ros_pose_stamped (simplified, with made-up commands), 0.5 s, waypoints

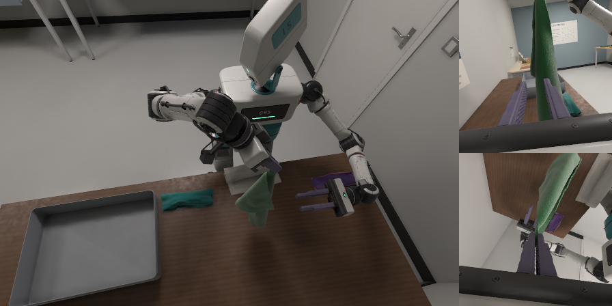R 475 -100 1359, 13 60 -79, -97 -9 -23, 4. L 520 45 1125, -5 -100 -1, -100 5 1, 34. Base. Camera 718 -305 1888, -49 15 -86, 19 98 6
right_pose: {position: {x: 0.4748, y: -0.0996, z: 1.3594}, orientation: {x: -0.723, y: 0.608, z: 0.155, w: 0.287}}
right_gripper: {position: 0.0038}
left_pose: {position: {x: 0.5203, y: 0.0449, z: 1.1252}, orientation: {x: 0.491, y: -0.512, z: 0.485, w: 0.511}}
left_gripper: {position: 0.0342}
base: {forward: 0.0000, left: 0.0000, turn_left: 0.000}

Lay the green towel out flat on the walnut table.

right_pose: {position: {x: 0.4749, y: -0.0999, z: 1.3597}, orientation: {x: -0.724, y: 0.608, z: 0.155, w: 0.288}}
right_gripper: {position: 0.0060}
left_pose: {position: {x: 0.5368, y: 0.0306, z: 1.1269}, orientation: {x: 0.468, y: -0.529, z: 0.466, w: 0.532}}
left_gripper: {position: 0.0302}
